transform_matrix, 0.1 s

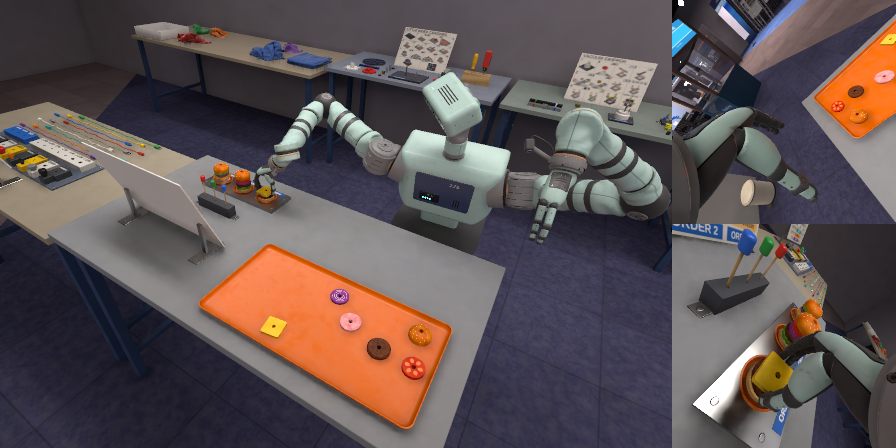R 302 -594 53, 0 -1 -100, -9 -100 1, 53, tips 13 6 105, 18 72 105, 4 72 106. L 483 242 331, 0 0 -100, -100 0 0, 81, tips 13 10 103, 18 -89 104, 3 -90 105. Base. Camera 1229 124 782, -72 -33 -61, -45 89 4
right matrix: 0.996 -0.089 0.001 0.302 -0.089 -0.996 -0.006 -0.594 0.001 0.005 -1.000 0.053; gripper: 0.053; thumb: 0.013 0.006 0.105; index: 0.018 0.072 0.105; middle: 0.004 0.072 0.106
left matrix: 0.001 -1.000 -0.002 0.483 -1.000 -0.001 0.000 0.242 0.000 0.002 -1.000 0.331; gripper: 0.081; thumb: 0.013 0.010 0.103; index: 0.018 -0.089 0.104; middle: 0.003 -0.090 0.105
base: 0.000 0.000 0.000

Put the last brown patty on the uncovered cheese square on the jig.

right matrix: 0.996 -0.089 0.001 0.302 -0.089 -0.996 -0.006 -0.594 0.001 0.005 -1.000 0.059; gripper: 0.058; thumb: 0.013 0.004 0.105; index: 0.018 0.074 0.105; middle: 0.004 0.075 0.106
